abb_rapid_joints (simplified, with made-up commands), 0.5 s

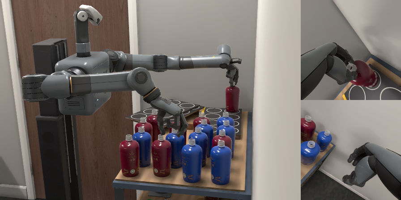R joints -32 101 37 120 84 -57 33, 522 -409 275, 0 0 -100, 100 0 0, 40, tips 17 18 124, 26 75 125, 6 75 124, -13 40 67. L joints 64 52 -45 44 36 -82 74, 710 558 203, 0 0 -100, -31 -95 0, 20, tips 17 -30 123, 25 -67 124, 6 -65 124, -13 -42 57. Torso joints 609. Base. Camera 755 -1728 803, -22 93 -29, 98 22 -3
T_ROB_R: MoveAbsJ [-31.5,101.4,36.5,120.1,83.9,-56.5,33.3], v10, fine, tool0;
T_ROB_R: g_MoveTo 40.3;
T_ROB_R: Set_thumb [17.1,18.2,124.0];
T_ROB_R: Set_index [26.1,74.8,124.8];
T_ROB_R: Set_middle [5.6,75.2,124.3];
T_ROB_R: Set_ring [-13.1,40.4,66.9];
T_ROB_L: MoveAbsJ [64.0,52.0,-44.6,43.9,36.1,-82.3,73.7], v10, fine, tool0;
T_ROB_L: g_MoveTo 19.6;
T_ROB_L: Set_thumb [17.1,-29.7,123.1];
T_ROB_L: Set_index [25.3,-66.6,124.2];
T_ROB_L: Set_middle [5.6,-65.1,124.1];
T_ROB_L: Set_ring [-13.5,-42.2,57.0];
Set_torso [608.9];
Set_base [0.0,0.0,0.0];

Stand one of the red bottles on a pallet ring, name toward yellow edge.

T_ROB_R: MoveAbsJ [-31.5,101.3,36.6,120.1,83.8,-56.6,33.3], v10, fine, tool0;
T_ROB_R: Set_thumb [17.2,18.0,124.0];
T_ROB_R: Set_index [26.2,75.0,124.8];
T_ROB_R: Set_middle [5.6,75.6,124.6];
T_ROB_R: Set_ring [-13.1,40.2,67.4];
T_ROB_L: MoveAbsJ [66.9,56.2,-41.0,52.1,37.1,-88.9,66.9], v200, fine, tool0;
T_ROB_L: g_MoveTo 39.3;
T_ROB_L: Set_thumb [17.0,-18.7,123.1];
T_ROB_L: Set_index [26.4,-74.6,124.2];
T_ROB_L: Set_middle [5.6,-74.5,124.1];
T_ROB_L: Set_ring [-13.5,-40.5,62.7];
